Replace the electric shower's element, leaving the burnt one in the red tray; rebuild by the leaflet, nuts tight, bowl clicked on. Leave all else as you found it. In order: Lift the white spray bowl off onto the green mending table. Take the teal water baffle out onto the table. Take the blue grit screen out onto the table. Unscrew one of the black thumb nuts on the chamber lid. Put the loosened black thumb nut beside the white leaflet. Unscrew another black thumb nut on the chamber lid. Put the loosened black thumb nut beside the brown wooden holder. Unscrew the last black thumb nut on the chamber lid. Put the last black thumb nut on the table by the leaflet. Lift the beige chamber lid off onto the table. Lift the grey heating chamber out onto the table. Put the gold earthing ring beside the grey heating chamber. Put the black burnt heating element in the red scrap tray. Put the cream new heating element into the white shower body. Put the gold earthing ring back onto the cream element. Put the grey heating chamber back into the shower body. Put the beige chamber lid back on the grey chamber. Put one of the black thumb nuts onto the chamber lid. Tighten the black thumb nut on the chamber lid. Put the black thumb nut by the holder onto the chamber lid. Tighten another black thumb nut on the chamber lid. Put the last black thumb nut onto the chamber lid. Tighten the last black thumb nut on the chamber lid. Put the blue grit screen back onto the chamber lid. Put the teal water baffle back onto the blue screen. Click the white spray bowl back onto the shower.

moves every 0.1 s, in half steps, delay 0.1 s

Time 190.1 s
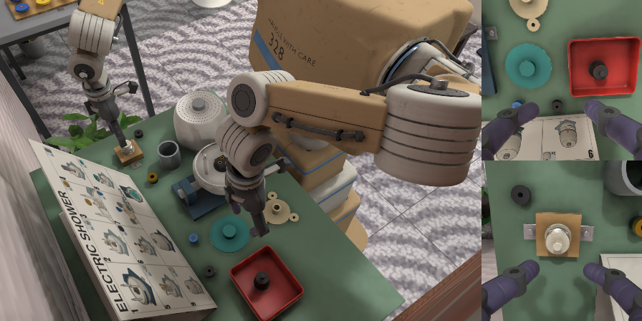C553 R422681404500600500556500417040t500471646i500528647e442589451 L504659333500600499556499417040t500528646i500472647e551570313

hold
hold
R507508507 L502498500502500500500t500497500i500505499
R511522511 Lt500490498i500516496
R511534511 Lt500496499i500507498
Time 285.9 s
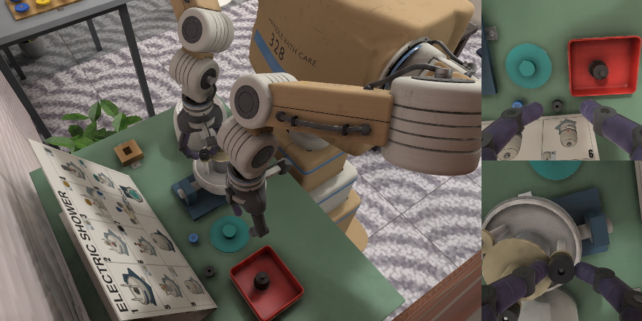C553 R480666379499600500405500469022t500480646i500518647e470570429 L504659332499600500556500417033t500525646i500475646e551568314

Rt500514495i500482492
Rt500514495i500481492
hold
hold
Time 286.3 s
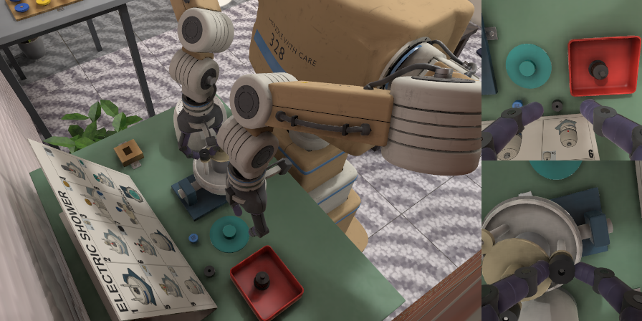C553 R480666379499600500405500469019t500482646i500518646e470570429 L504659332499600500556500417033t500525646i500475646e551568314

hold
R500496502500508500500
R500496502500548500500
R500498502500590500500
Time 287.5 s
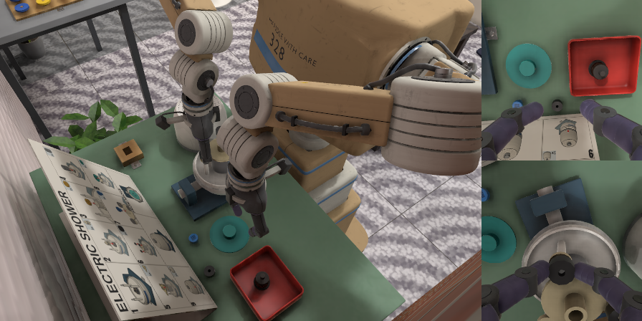C553 R481666379500600500485500599019t500482646i500517646e464579428 L504659332499600500556500417033t500525646i500475646e551568314

R500498504500618500500e502500498
R500498504500616500500e500500500
R500496504500618500500e500502498
R500498504500616500500e500500500
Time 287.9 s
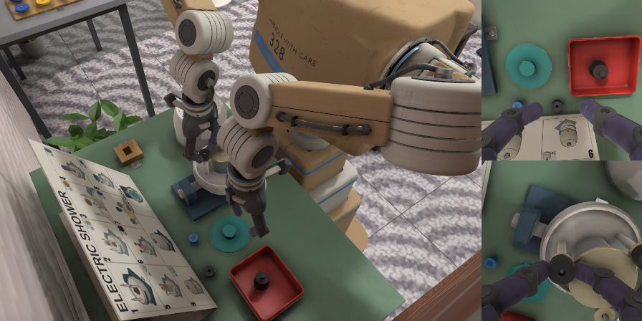C553 R480666379500600500566500575018t500482646i500517646e465579428 L504659332499600500556500417033t500525646i500475646e551568314

R502500502500616500500
R502502502500618502500e502504496
R501498504500616504500e504494500
R501498504500614502500e502498500
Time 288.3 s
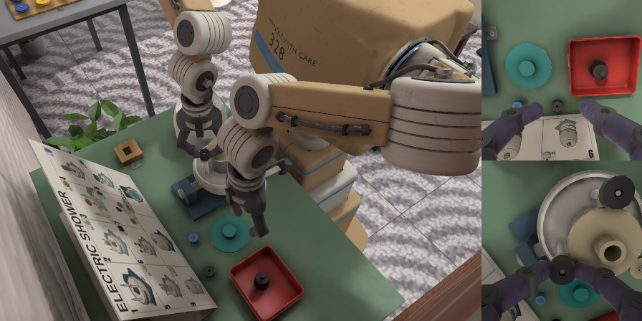C553 R480666379500600501599500487018t500483646i500518646e465579428 L504659332499600500556500417033t500525646i500475646e551568314

R500498504498616500500e500500500
R500498504498616500500
R500498504500616502500e502502496
R500498502500618500500e504498497
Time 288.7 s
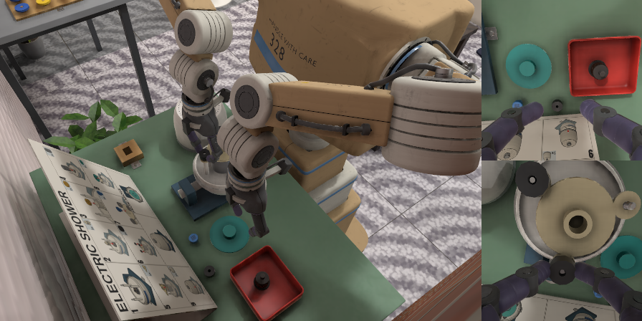C553 R480666379500600500555500416018t500483646i500518646e464579428 L504659332499600500556500417033t500525646i500475646e551568314

R500498504500616500500e502500498
R500498504500608500500
R500498504500570500500
hold
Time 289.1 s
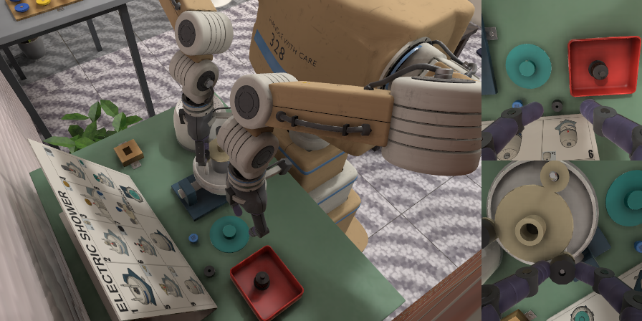C553 R481666379500600501489501401018t500483646i500518646e464580428 L504659332499600500556500417033t500525646i500475646e551568314

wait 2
Rt500507498i500490497
Rt500499500i500499500
Rt500498500i500502500
Rt500496500i500504500
hold
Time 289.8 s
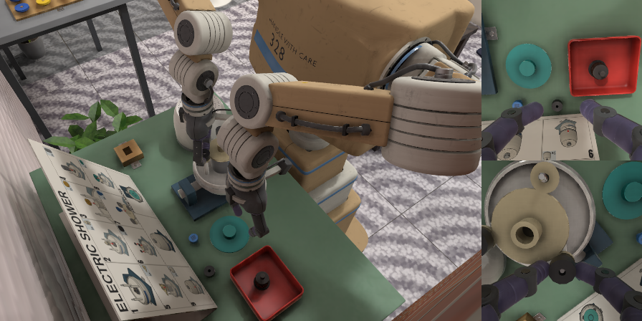C553 R480666379500600501485501401022t500481646i500519647e464580428 L504659332499600500556500417033t500525646i500475646e551568314

hold
Rt500498500
hold
Ri500501500
hold
R502496502500476500500
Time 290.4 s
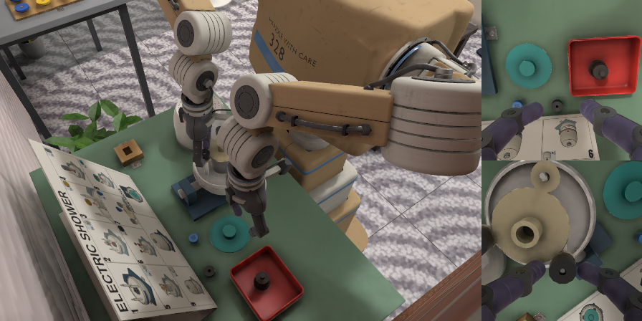C553 R480667379500600501485501401029t500477646i500522646e464580428 L504659332499600500556500417033t500525646i500475646e551568314

R502492502500430500500
R502490502500396500500e514472504
R501492504500384500500e516470504
R501496504500386500500e514476504
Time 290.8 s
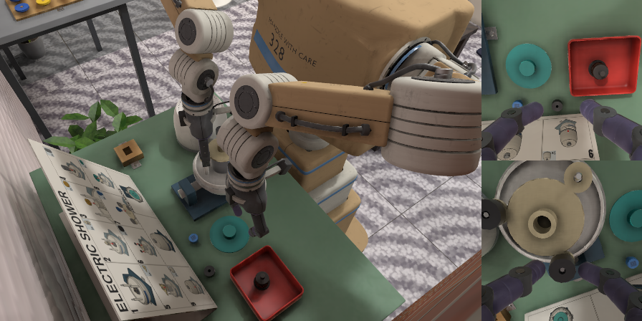C553 R480665379499600501540501408030t500477646i500523647e466575428 L504659332499600500556500417033t500525646i500475646e551568314

R500498502500386500500
R500498502500384498500
R501496504500386498500
R501496504500384500500
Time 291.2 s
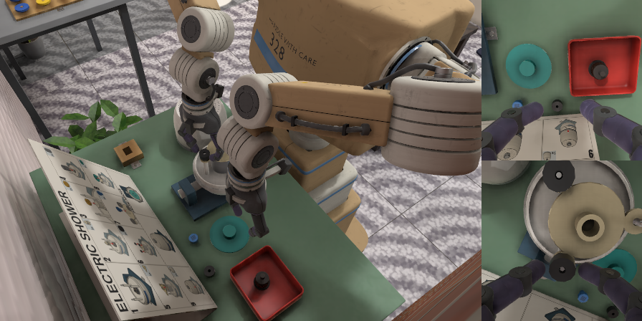C553 R480666379500600501596500470030t500477646i500523647e469571429 L504659332499600500556500417033t500525646i500475646e551568314

R500498504500384500500
R500498502500384500500e502500498
R500496502500384500500e494508499
R501498504500384500500
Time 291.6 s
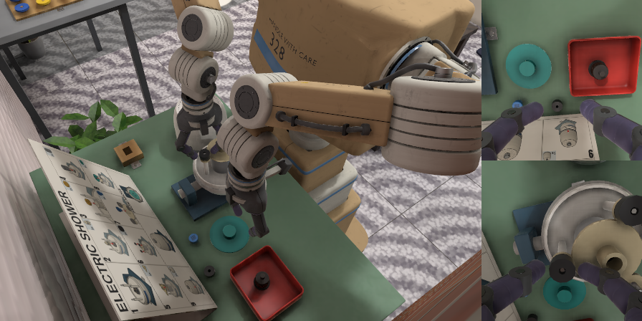C553 R480665379500600500590500543028t500477646i500522646e471569429 L504659332499600500556500417033t500525646i500475646e551568314

R501498504500384500500e500502500
R501496504500382500500e496506498
R502498502500384500500e498504498
R500498502500384500500e500502498
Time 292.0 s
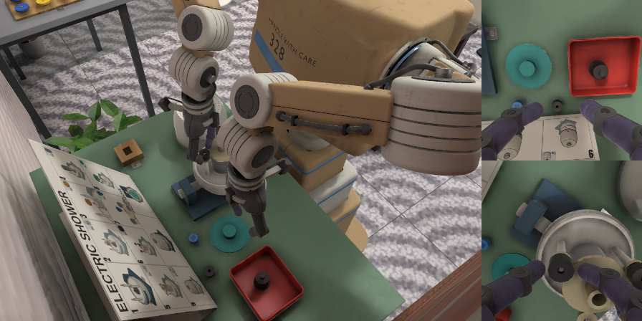C553 R480665379500600501525500597029t500477646i500523646e470570429 L504659332499600500556500417033t500525646i500475646e551568314

R500498504500384500500e498504500
R501498504500386500500e496506500
R501498504500382500500e498504498
R500496502500384498500e500500498
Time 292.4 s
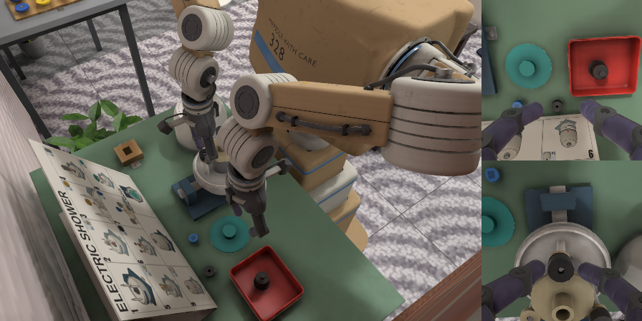C553 R480665379499600500443499582029t500477646i500523646e470570429 L504659332499600500556500417033t500525646i500475646e551568314

R500496502500384498500e500502498
R501500504500386500500e498506498
R501504504500384500500e500506496
R500504504500410500500e499506496
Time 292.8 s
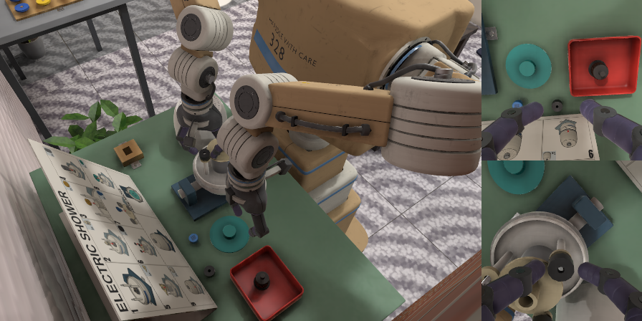C553 R480665379500600500400500510029t500477646i500523646e470570429 L504659332499600500556500417033t500525646i500475646e551568314

R500500502500458500500
R502498502500488500500
hold
hold
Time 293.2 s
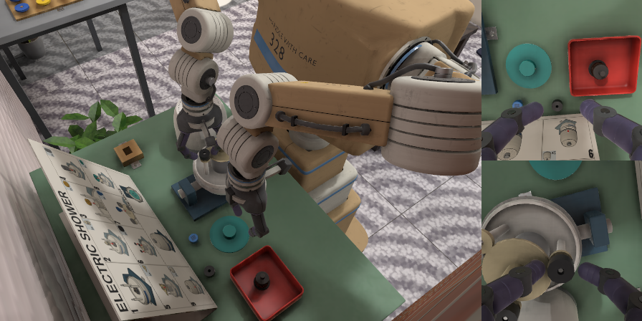C553 R480666379500600501405500469029t500477646i500523646e470570428 L504659332499600500556500417033t500525646i500475646e551568314

Rt500506500i500496500
hold
Rt500506500i500495500
Rt500500499i500495500
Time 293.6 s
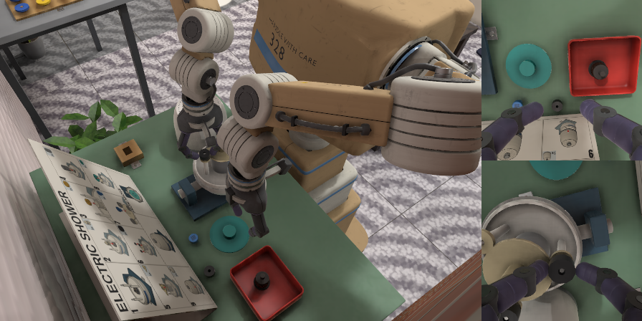C553 R481666379500600501405500469022t500481647i500519647e470570428 L504659332499600500556500417033t500525646i500475646e551568314

Rt500503499i500499500
Rt500508497i500492497
Rt500513495i500486494
Rt500515494i500482492
hold
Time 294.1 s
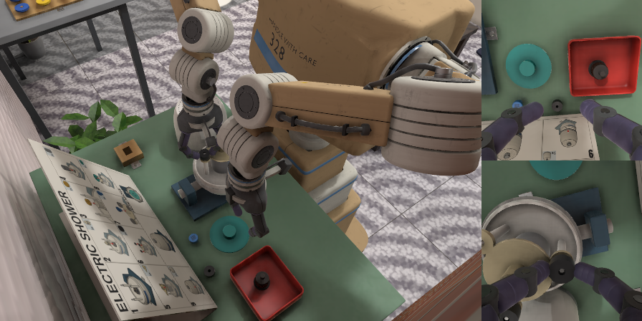C553 R481666379500600501405500469019t500482646i500518646e470570428 L504659332499600500556500417033t500525646i500475646e551568314

hold
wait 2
R500496504500526500500
R500496504498570500500
R500498502498604502500
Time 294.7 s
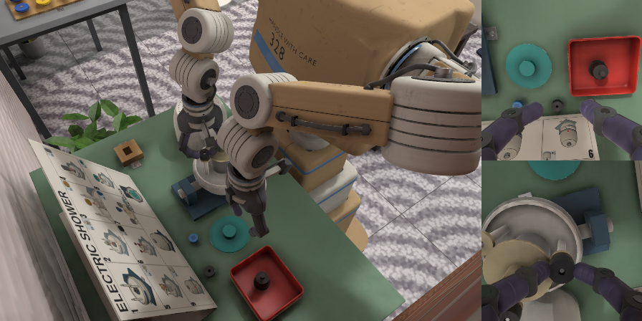C553 R481666379500600501403500476018t500482646i500517646e470571428 L504659332499600500556500417033t500525646i500475646e551568314

R500498502500616502500
R500496504500618500500
R500496504500616500500
R500498504500616502500
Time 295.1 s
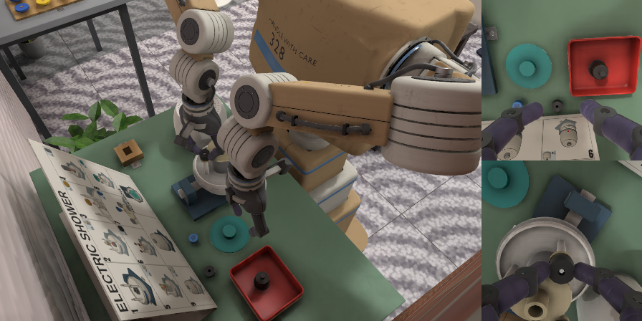C553 R481666379500600500422500562018t500482646i500517646e465577428 L504659332499600500556500417033t500525646i500475646e551568314

R500498504500616502500e494514497
R500496504500614502500e500504498
R500496504500616500500e502500498
R500498504500618500500e502500498
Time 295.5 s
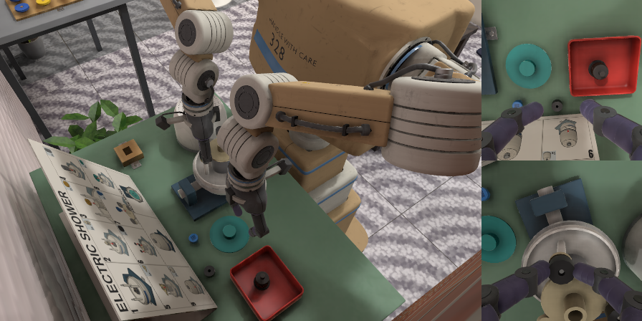C553 R481666379500600500497499600018t500482646i500517646e465579428 L504659332499600500556500417033t500525646i500475646e551568314

R500498504500616502500e500502500
R500496504500614502500e502500498
R500496504500616500500e500502498
R501498504500614500500e500504498
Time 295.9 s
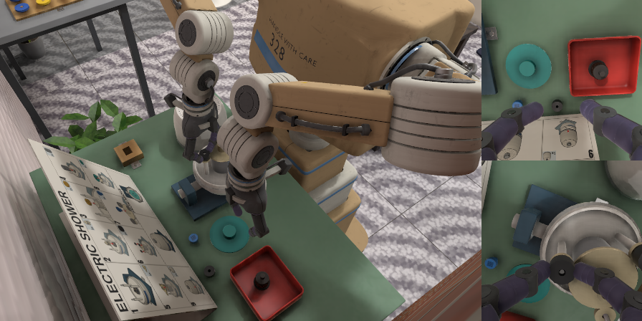C553 R480666379499600500567500574018t500483646i500517646e465579428 L504659332499600500556500417033t500525646i500475646e551568314

R504500502500614502500e502502498
R502500502500616502500e502502498
R502498502498616502500e502496500
R502498502498616502500
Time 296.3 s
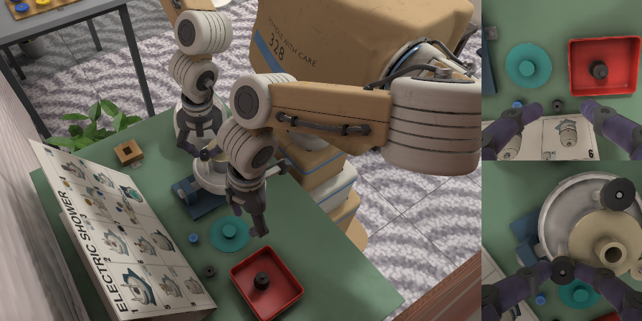C553 R480666379500600501599500487018t500484645i500518646e465578428 L504659332499600500556500417033t500525646i500475646e551568314

R500498502500616500500e500504498
R500498502500614500500e502498500
R500498502500614502500e500502498
R500498502498616502500e500502498
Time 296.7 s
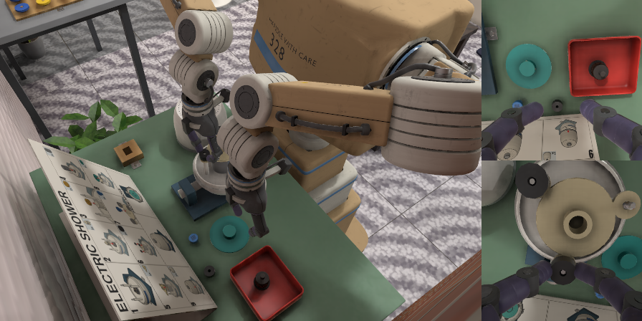C553 R481666379499600501555501417018t500484645i500518646e465579427 L504659332499600500556500417033t500525646i500475646e551568314

R500498502498618500500e498504500
R498498502498588500500
R498498502500546500500
hold
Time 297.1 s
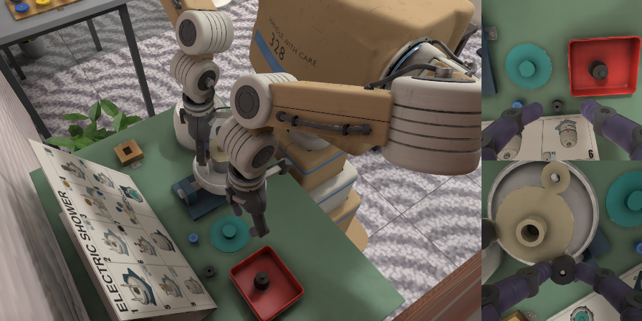C553 R481666379500600500490500401018t500484645i500518646e464580428 L504659332499600500556500417033t500525646i500475646e551568314

hold
Rt500509497i500486495
Rt500503499i500495499
Rt500499500i500501500
Rt500497500i500503500
Rt500497500i500504500
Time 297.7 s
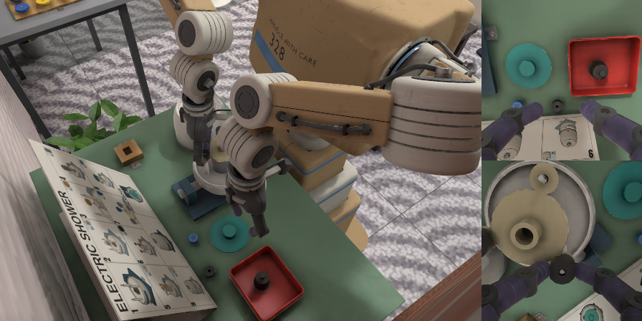C553 R481666379500600501484501401021t500482646i500519646e464580427 L504659332499600500556500417033t500525646i500475646e551568314

hold
Ri500501500
Rt500498500
Ri500501500
Rt500498500
R501496504500492500500
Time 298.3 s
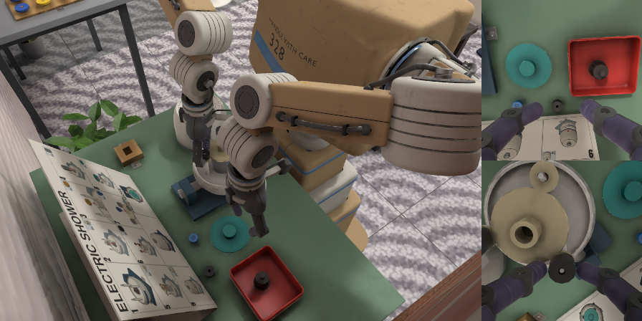C553 R480667379500600501485501401027t500478646i500522646e464580427 L504659332499600500556500417033t500525646i500475646e551568314

R501494504500452500500
R502492502500410500500
R500492502500388500500
R500494504500384500500e514474504
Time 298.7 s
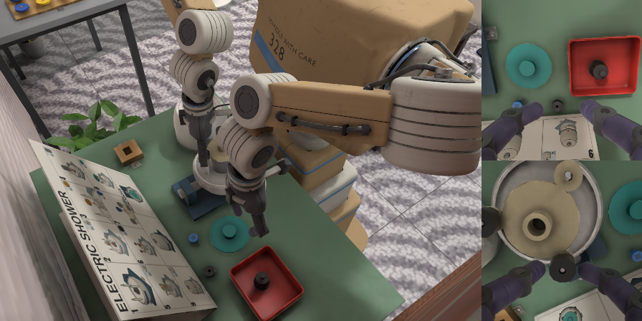C553 R480666379499600501519501402029t500477646i500523646e465578428 L504659332499600500556500417033t500525646i500475646e551568314

R501496504500384498500
R502496502500384498500
R502498502500382500500e518478502
R500498504500382500500
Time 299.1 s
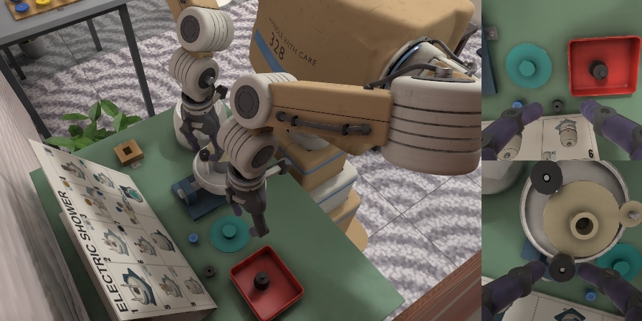C553 R480665379500600501586501450029t500477646i500523646e468573428 L504659332499600500556500417033t500525646i500475646e551568314

R500496504500384500500e510490501
R502496502500384498500e500502500
R502498502500382498500e498504498
R500498504500382500500e500502498
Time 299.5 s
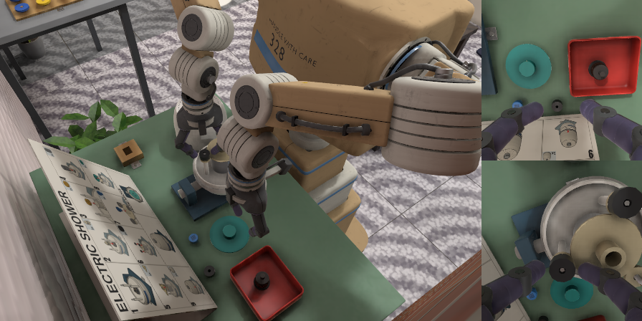C553 R481665379500600500590500543028t500477646i500522646e470570429 L504659332499600500556500417033t500525646i500475646e551568314

R501498506500384502500i500502501e498502500
R501498504500386500500e498504498
R502498502500384500500e500502498
R500498502500384500500e500502498
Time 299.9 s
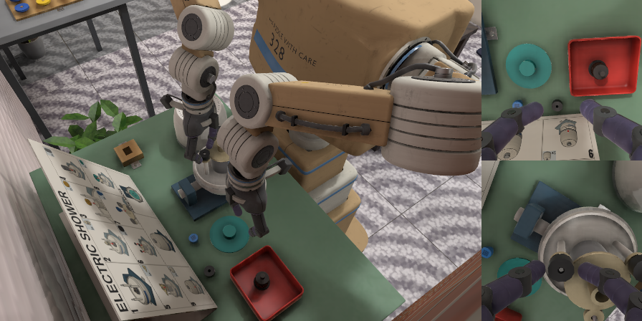C553 R480665379500600501536500593029t500477646i500523646e470570429 L504659332499600500556500417033t500525646i500475646e551568314

R500496502500382500500e498504498
R501498504500384500500
R501498504500384500500e502500500
R500496504500384500500e496506500
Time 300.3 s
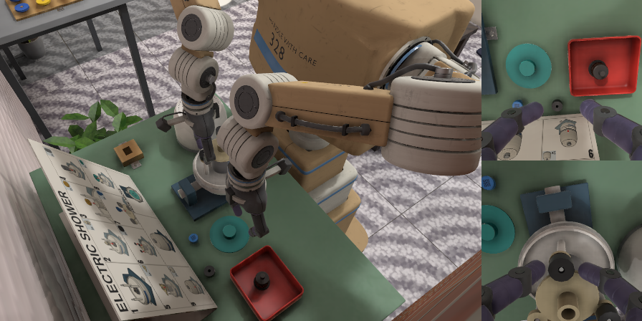C553 R480665379499600500452499588030t500477646i500523647e471569429 L504659332499600500556500417033t500525646i500475646e551568314

R500496502500382498500e496506498
R500498502500382500500e500502498
R502502502500386500500e500506496
R501504504500392500500e499508496
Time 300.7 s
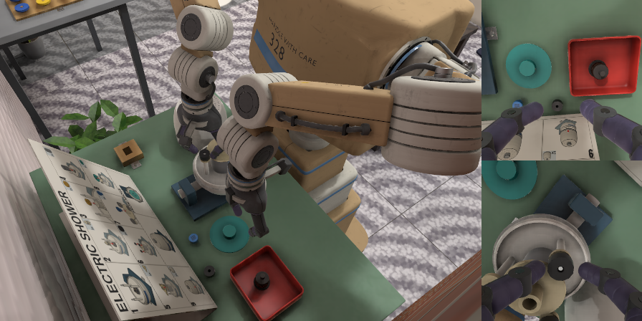C553 R480665379500600500402500520030t500477646i500523647e470570429 L504659332499600500556500417033t500525646i500475646e551568314

R501502504500430500500
R500500504500474500500
hold
hold
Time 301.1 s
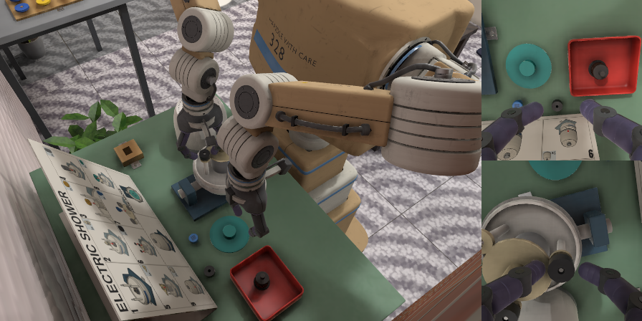C553 R480666379499600500405499469030t500477646i500523647e470570429 L504659332499600500556500417033t500525646i500475646e551568314

Rt500504500i500495500
hold
Rt500504500i500495500
Rt500499500i500495500
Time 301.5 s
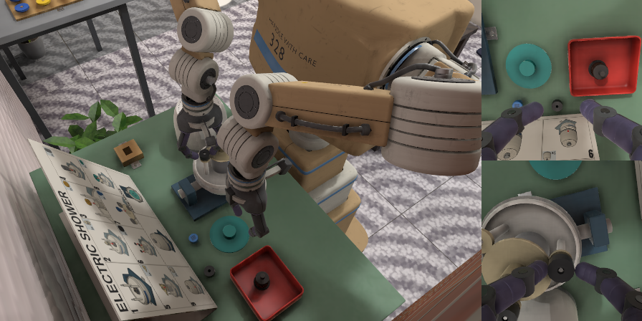C553 R480666379499600500405500469023t500480646i500519647e470570429 L504659332499600500556500417033t500525646i500475646e551568314

Rt500501500i500499500
Rt500510496i500485494
Rt500521492i500472486
Rt500526487i500463478
Rt500525488i500465480
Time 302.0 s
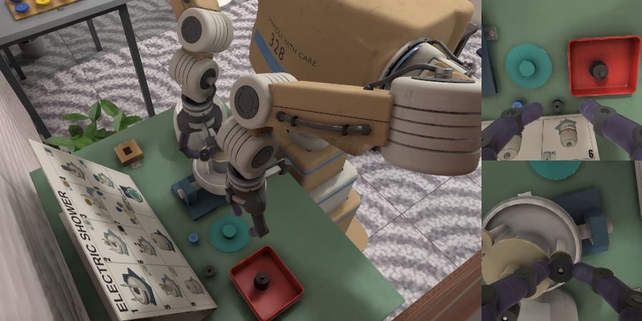C553 R480666379499600500405500469017t500482645i500516646e470570429 L504659332499600500556500417033t500525646i500475646e551568314

Rt500525488i500464480
hold
hold
R502496502500508500500
R502496502500548500500
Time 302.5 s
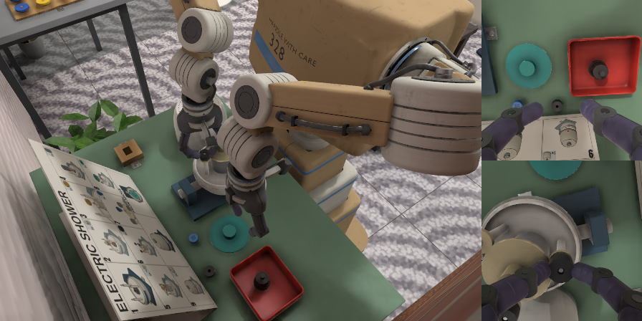C553 R480666379499600500405500469017t500482645i500516646e470570429 L504659332499600500556500417033t500525646i500475646e551568314

R502496502500590500500
R500496502498612500500
R500498502498614502500
R500498502500616502500
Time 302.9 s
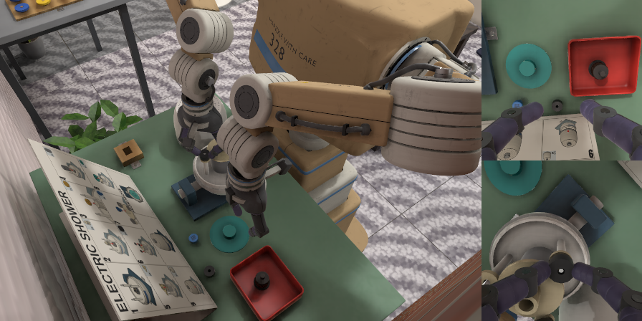C553 R480666379500600500406500534017t500483645i500516646e468573428 L504659332499600500556500417033t500525646i500475646e551568314

R500496502500614500500
R500496502498614500500
R500498502500614502500e496510498
R500498502500616502500e502500498
